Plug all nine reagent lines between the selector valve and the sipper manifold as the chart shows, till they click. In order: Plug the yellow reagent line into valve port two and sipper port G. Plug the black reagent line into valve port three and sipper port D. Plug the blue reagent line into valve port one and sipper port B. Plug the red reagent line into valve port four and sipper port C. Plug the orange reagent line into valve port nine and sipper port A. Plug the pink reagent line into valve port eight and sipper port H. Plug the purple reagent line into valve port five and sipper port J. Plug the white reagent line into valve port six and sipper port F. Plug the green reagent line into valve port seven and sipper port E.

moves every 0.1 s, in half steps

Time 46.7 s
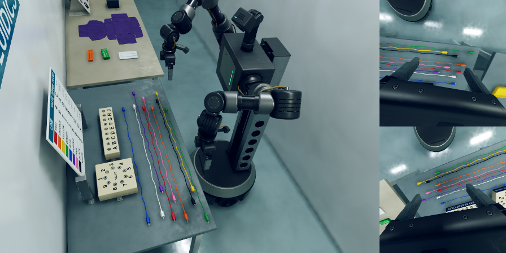C547 R486712545500600500519500402110e522622602 L530730423500600500519500402110e591647422

hold
R500496500 L500496500
R500490500e500490500 L500488500e500490500
R500478500e500478500 L500478500e500478500
R501466502e498464501 L501466502e499464498
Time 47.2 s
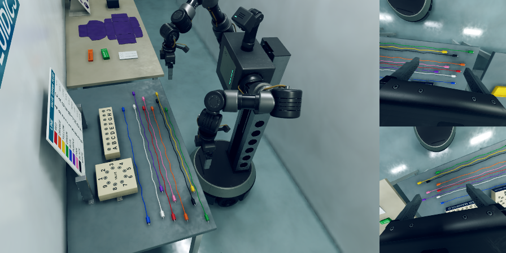C547 R486710545500600500519500402110e523620602 L530727423500600500519500402110e591645422

R501456502e500456500 L501458502e500456500
R501446502e503450501 L501446502e501450502
R500442500e506450501 L500440500e501446504
R500446500e503452501 L500444500e501448502
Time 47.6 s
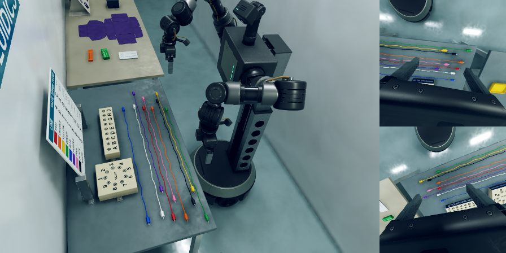C547 R486700545500600500519500402110e523611602 L530718423500600500519500402110e592635422

R500452500e500452500 L500452500e500452500
R500454500e498452501 L500454500e499454498
R500452500e500452500 L500454500e500452500
R500452500e501452502 L500452500e500452500
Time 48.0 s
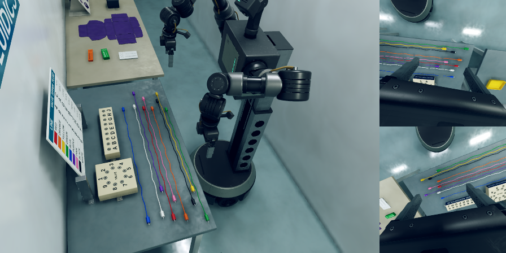C547 R486691545500600500519500402110e523602602 L530708423500600500519500402110e592626422

R499450503e501452502 L501450502e500452500
R501454502e500454500 L501452502e500454500
R501452502e500454500 L501454502e500454500
R500456500e499454498 L500456500e500456500
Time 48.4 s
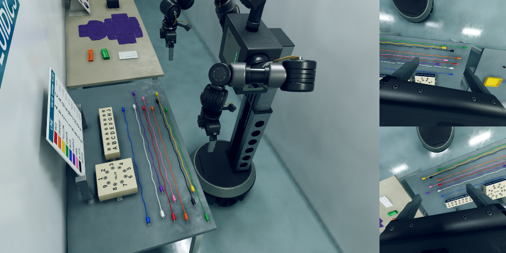C547 R486681545500600500519500402110e523593602 L531699423500600500519500402110e592617423

R500454500e500454500 L500454500e500454500
R500456500e500454500 L500454500e500454500
R500454500e500454500 L500454500e500454500
R498454501e500454500 L501454502e500454500
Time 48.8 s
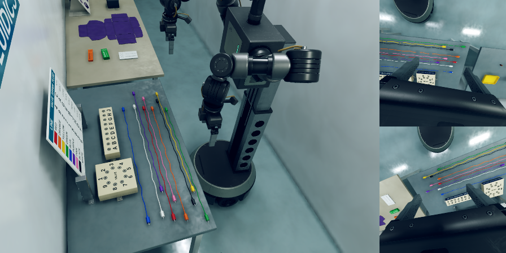C547 R486673545500600500519500402110e523584602 L530690423500600500519500402110e592608422

R500454500e500454500 L501454502e500454500
R501454502e500454500 L500454500e500454500
R501454502e500454500 L498454501e500454500
R500456500e498454501 L500456500e499456498
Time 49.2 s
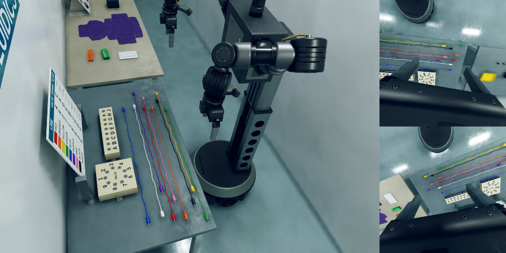C547 R486664545500600500519500402110e523575602 L530681423500600500519500402110e592599423

R500462500e494456499 L501462502e498458497
R500472500e494464499 L500472500e498466494
Re497478499 L500484500
hold
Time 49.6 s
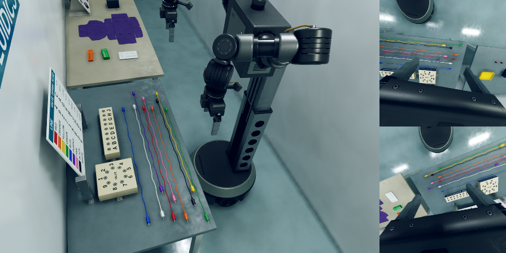C547 R486658545500600500519500402110e522568601 L531676423500600500519500402110e591592422

R500498500
L498498501
hold
hold
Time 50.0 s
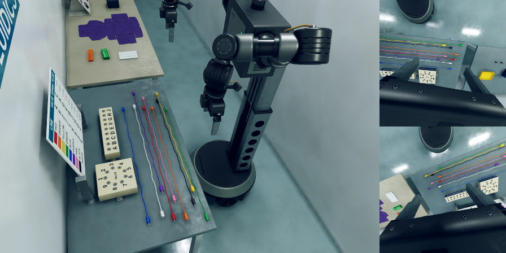C547 R486658545500600500519500402110e523568601 L530676423500600500519500402110e591592422

B500500501
B500500506
B500500515
B500500527
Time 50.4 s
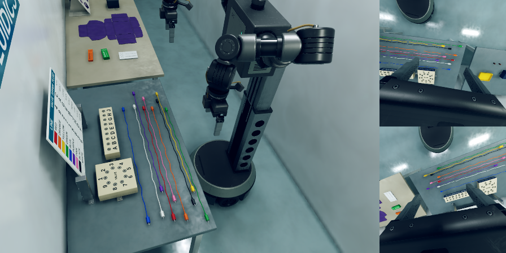C547 R486658542500600500522500402110e522568600 L534675422500600500522500402110e594592422

L505500497 B500500538
B500500548
B500500557
R503500498 B500500565
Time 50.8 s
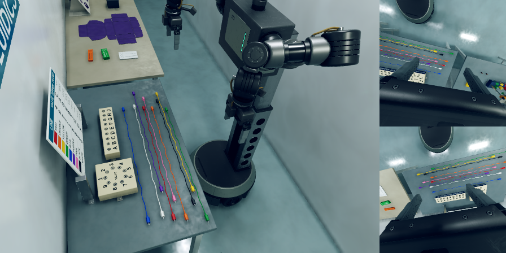C547 R491658527500600500535500406110e518568590 L555676414500600500535500406110e612593422

R502500499 L503500501 B500500572
B500500577
B500500580
L503498501 B500500583
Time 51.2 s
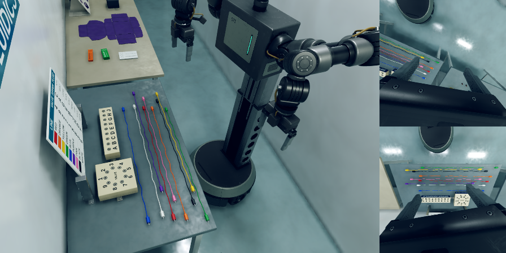C547 R502658504500600500555500416110e515568573 L590676408500600500555500416110e643593429

B500500585
B500500585
B500500583
B500500580
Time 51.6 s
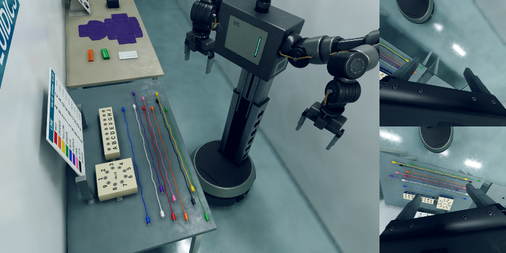C547 R520658483500600500573500432110e516568553 L628676411500600500573500432110e675593444

B500500577
B500500571
B500500563
L497498502 B500500554
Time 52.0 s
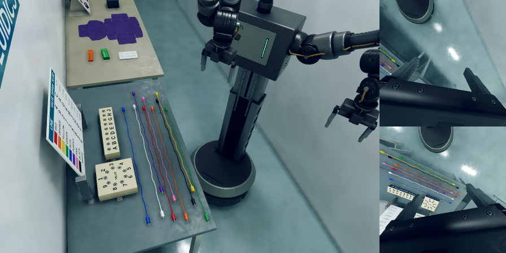C547 R538658469500600500585500447110e521568536 L658676420500600500585500447110e698593462

B500500545
B500500536
L496500501 B500500526
R496500501 L496500498 B500500514
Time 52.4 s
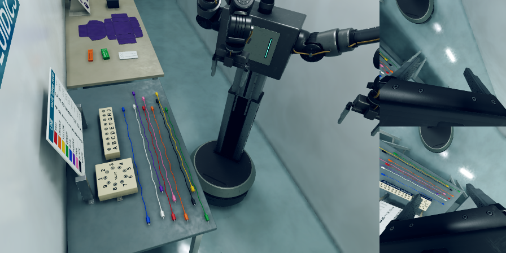C547 R547658464500600500590500456110e525568528 L671676427500600500590500456110e709593473

R496500501 L496500498 B502500505
B511500500
R496500501 B525500499
B539500500
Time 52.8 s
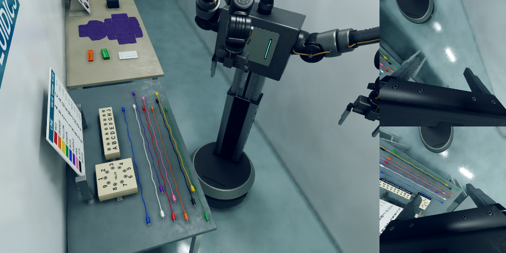C547 R545657460499600499590500456110e523568524 L669675423500600499590500456110e707593470

B550500500
B558500500
B564500500
B566500500
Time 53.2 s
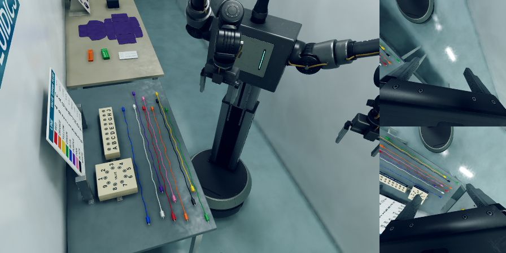C547 R534658436500600500590500456110e513568504 L658676399500600500590500456110e698593450

B565500500
B560500500
L499498503 B552500500
B541500500
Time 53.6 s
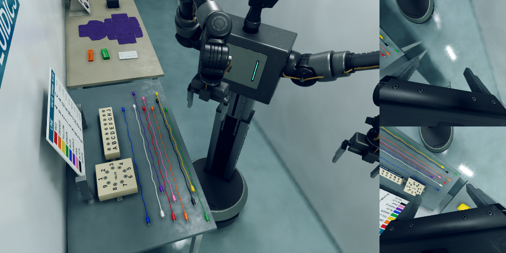C547 R523658415500600500590500456110e502568481 L647676377500600500590500456110e687592428

B528500500
B514500500
B504500495
B499500486
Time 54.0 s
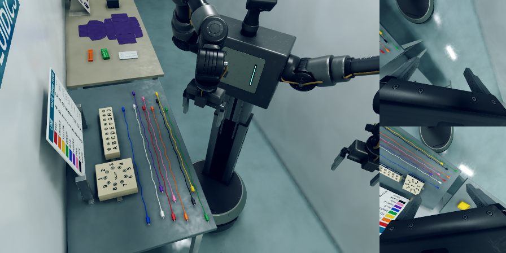C547 R521658411500600500590500455110e498568475 L644676372500600500589500455110e683592420

B499500474
L494500499 B499500462
R490504492 L490502492 B500500451
B500500442
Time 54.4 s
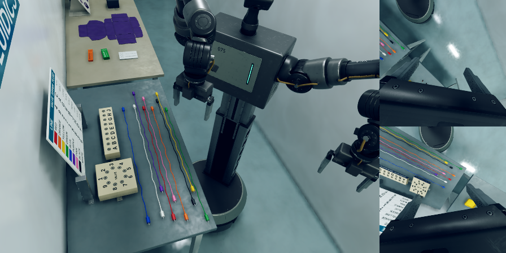C547 R509658418500600500584500446110e495568482 L628676365500600500584500445110e673592410

L494498499 B500500434
R500498507 B500500427
B500500421
B500500417
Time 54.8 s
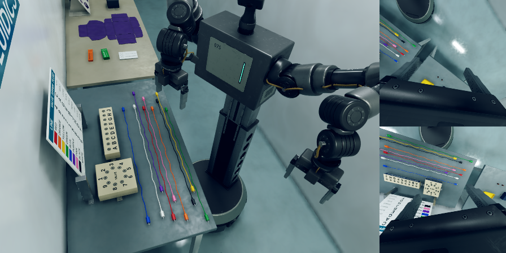C547 R491658434500600500571500429110e490568498 L595675357500600500571500429110e650592392

L497500499 B500500416
B500500417
R497500499 B500500420
B500500423
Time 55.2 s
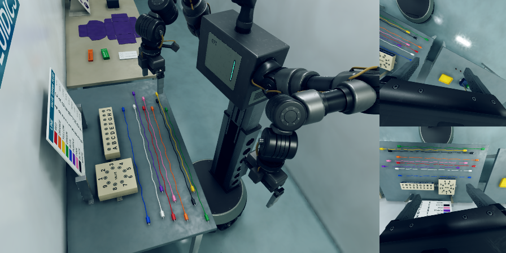C547 R474658454500600500552500415110e489568518 L558676355500600500552500415110e619592377

B500500427
B500500436
B500500444
B500500454
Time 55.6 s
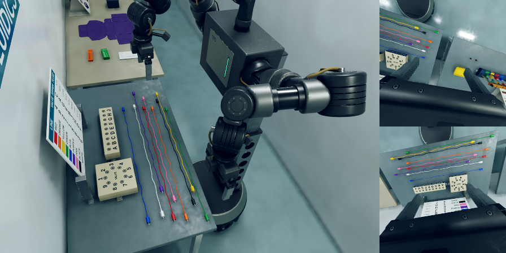C547 R465658473500600500536500407110e491568534 L530675361500600500536500407110e593592370

R502500496 L503502498 B500500465
B500500477
L506500498 B500500489
R503500498 L506498498
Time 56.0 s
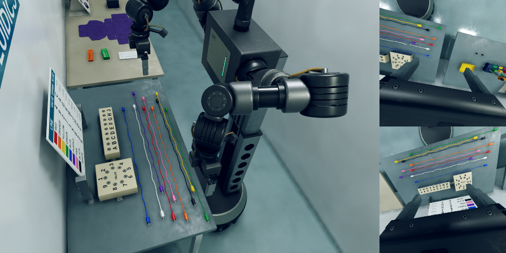C547 R463658479500600500531500405110e493568539 L522676363500600500531500405110e582592369

R503500498
hold
hold
hold
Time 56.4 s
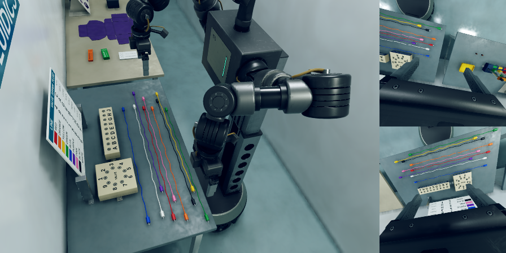C547 R463658478500600500531500405110e493568539 L522676363500600500531500405110e583592369

hold
hold
hold
R500512510503516501497 L507514500502502503497e515506497
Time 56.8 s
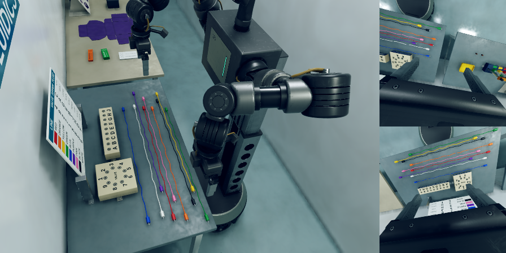C547 R463658479500600500531500405110e493568539 L522675363500600500531500405110e583592369

R496528522504534499500 L514532503504502509491e535518491
R492550542507560500491 L522560511510504518500e564556473
R490564556511580502485e439530518 L525582522511504524491
R491578567515596504500 L524602532513504525500
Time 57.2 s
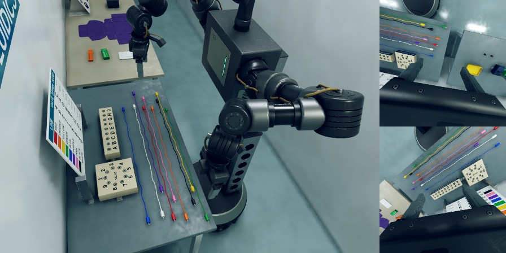C547 R462668487501600506488506401092e487571541 L527688366488599506528509404092e593602365

R490584570516602506492 L519614538512504521492
R488586574517606510500 L510620542509504516500
R487586577516604513492 L502618545504506509492
R488588581517604517500e432558518 L495612549499510503500
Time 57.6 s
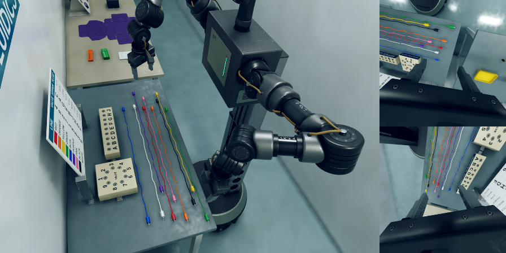C547 R460685501501599516427512433076e474579544 L528711374478597512523517404076e602625358

R491588582515602519492 L491604550498512497492
R491582579515598521500 L489594547495514493500e461682478
R492578573516592523492e444564517 L488588542493518493491e448678492
R498570567516584523500e446568517 L487576541490522492500e436622498
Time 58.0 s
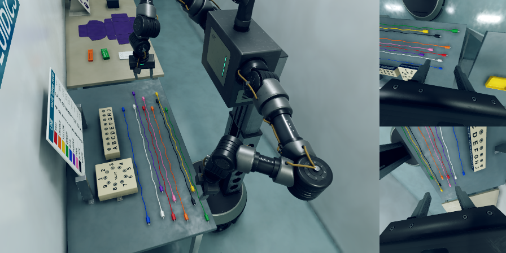C547 R458701516501597525400503492060e462591548 L526729383483598511513513402059e594655354

R499566562513576523500e453562516 L487566538489522491500e428564498
R496562561510572522492e461556514 L486556536490522490492e427532497
R497564566510572525500e464558515 L486556539489524488500e418522498
R497570570510578529500 L488560540486530487500e406518501
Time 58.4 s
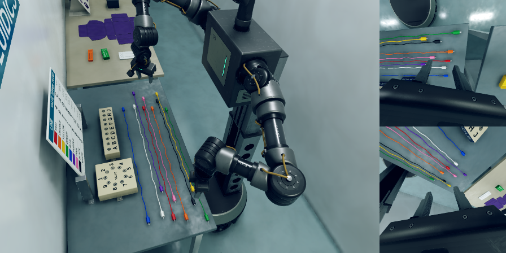C547 R457713528500595532410486540052e453604551 L523741390491599506498506400051e580665353

R499574573511582534492 L488562542483536485492e385516506
R498578579513588540500 L487564545481544484500e366514517
R501584587511594544492 L486566551480552478492e338508529
R501586589511596548500 L487562552477560474500e320502549
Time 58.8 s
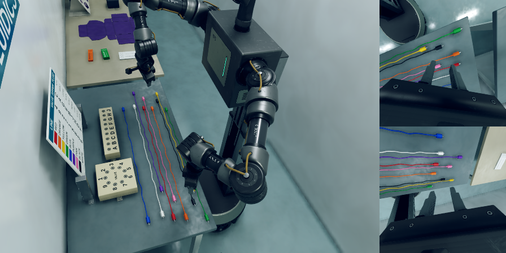C547 R457729544497592540455463581036e447617553 L520754399504600495468496405035e555668356

R500586592508594550492 L491554550473564472492e310498570
R503584593507592553500 L495546542472564473500e318500592
R506584593507590556495 L499540537471562472496e326500610
R510584592505590560500 L503530537474560469500e341502629
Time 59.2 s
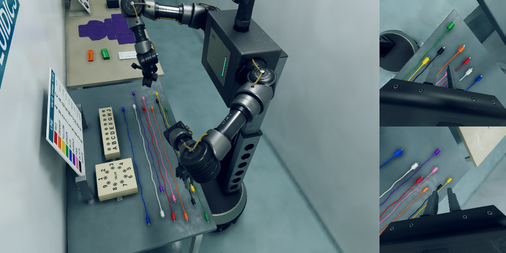C547 R457745561492587548523455586023e442634557 L519763407515595473430490429023e520668372

R511582590503588561500 L504520538474558469500e355502646
R510574592500586563500e493598539 L503512537473554468500e374504655
R509568594497584566500e499600554 L503512537472548470500e395512665
R510566592495582567500e505604564 L505526533472540473500e421528664
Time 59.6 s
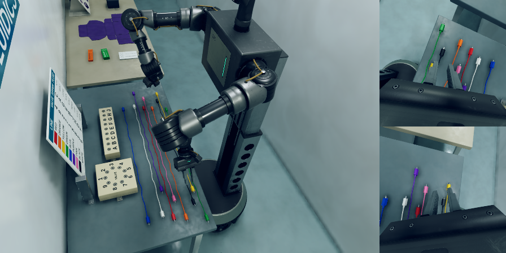C547 R459760579485583554581479555023e440653564 L519766414520585450409497459023e495669401

R513568579496568558500e512600550 L510542525476528480500e451538643
R517574554501544543500e519604524 L515554514484514487500e478546602
R521572527504522524500 L516554506492504496500e498546557
R520560508507506510500 L517546500496500501500
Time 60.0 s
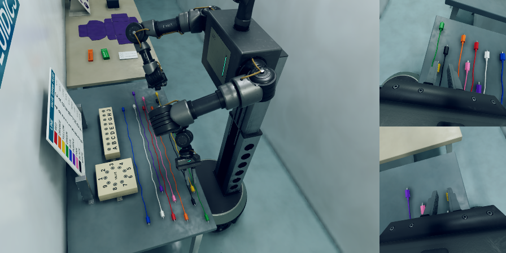C547 R462774589480578559595501530023e444672571 L522775417521577440405500468023e488677422

R514542500507500503500 L513532498
R511528498504496499500 L508520502497498499500
R507516500 L504510502
R503508501
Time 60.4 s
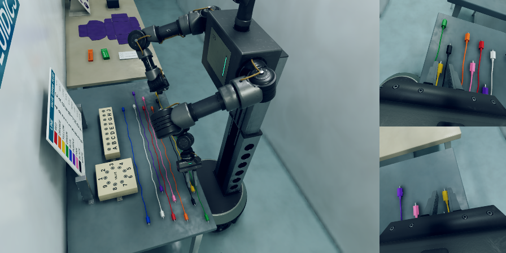C547 R464779589479577561595500532023e446680567 L523779417521576439406500467023e490682424

hold
L502500499
hold
hold
